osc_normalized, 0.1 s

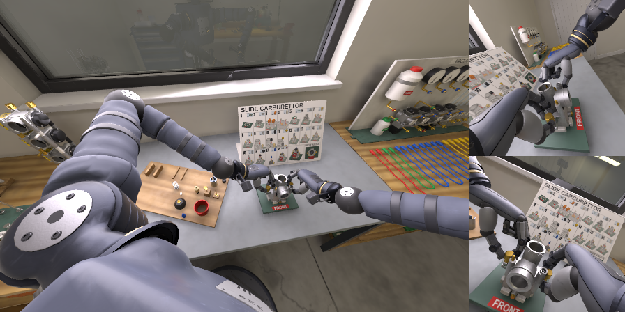R 512 28 87, 0 36 -93, 73 64 25, 16, tips 12 31 124, 23 55 123, 7 70 127, -10 41 63, -22 40 57. L 453 106 88, 7 -40 -91, -89 39 -24, 10, tips 17 -36 123, 25 -63 126, 5 -59 124, -10 -43 56, -22 -42 51. Base. Head 32 48. Camera 114 43 630, 57 36 -74, 54 -84 0

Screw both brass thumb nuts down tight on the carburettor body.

[0.002, 0.004, -0.002, -0.003, 0.003, 0.224, 0.38, 0.000, 0.000, 0.000, -0.002, -0.011, -0.001, 0.000, 0.000, 0.000, 0.000, 0.000, 0.006, 0.000, 0.000, 0.000, 0.000, 0.000, 0.000, 0.000, 0.001, 0.225, 0.70, 0.000, 0.007, 0.000, 0.000, 0.000, 0.000, 0.000, 0.000, 0.000, 0.000, 0.000, 0.000, 0.000, 0.000, 0.000, 0.000, 0.000, 0.000, 0.000, 0.000]
